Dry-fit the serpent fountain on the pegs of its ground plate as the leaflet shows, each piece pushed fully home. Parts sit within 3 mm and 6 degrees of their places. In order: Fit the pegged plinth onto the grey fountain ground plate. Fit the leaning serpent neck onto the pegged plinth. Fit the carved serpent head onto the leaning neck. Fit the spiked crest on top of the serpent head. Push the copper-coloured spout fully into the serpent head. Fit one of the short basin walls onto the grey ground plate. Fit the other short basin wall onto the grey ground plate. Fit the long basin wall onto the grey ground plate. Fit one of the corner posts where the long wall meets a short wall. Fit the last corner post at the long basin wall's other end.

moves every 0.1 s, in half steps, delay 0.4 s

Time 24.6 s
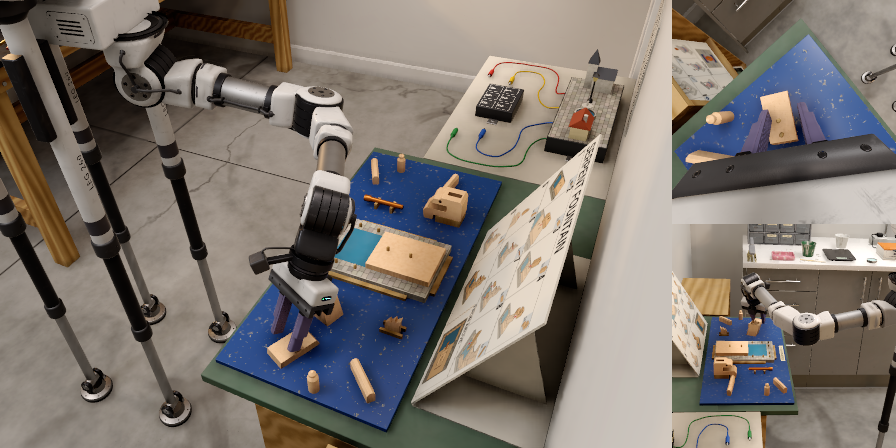C541 R472692405466589470439503579035e485651512

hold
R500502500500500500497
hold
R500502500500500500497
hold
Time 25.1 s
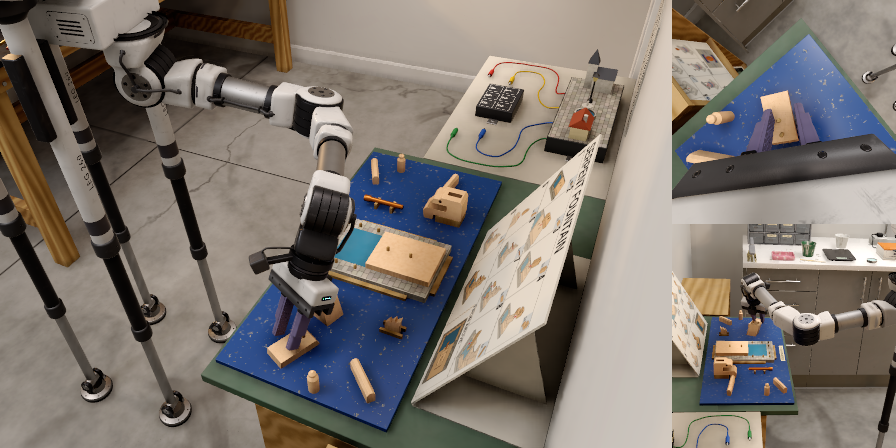C541 R472693405467589470439504579029e485651512

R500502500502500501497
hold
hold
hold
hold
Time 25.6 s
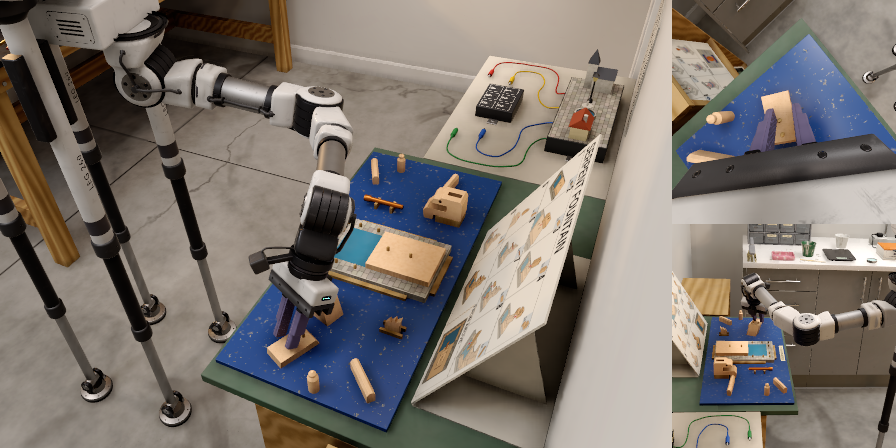C541 R472693404467589470439504579022e485651512

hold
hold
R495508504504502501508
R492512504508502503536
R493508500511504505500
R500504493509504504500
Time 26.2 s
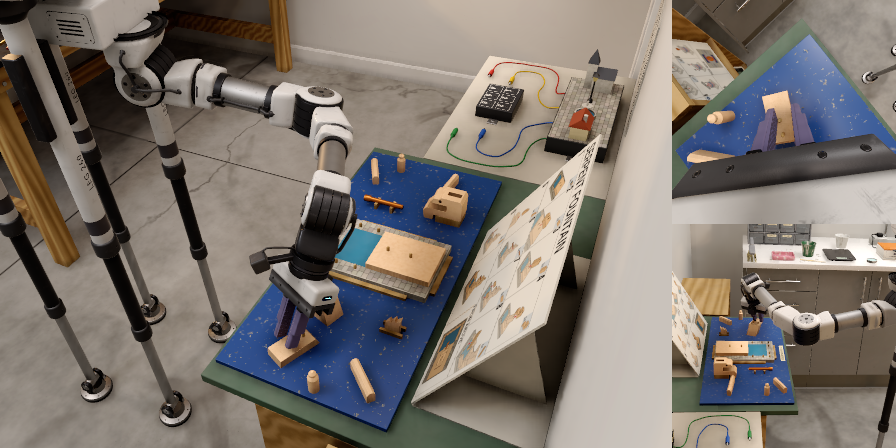C541 R472692404466589470439503579021e485651512

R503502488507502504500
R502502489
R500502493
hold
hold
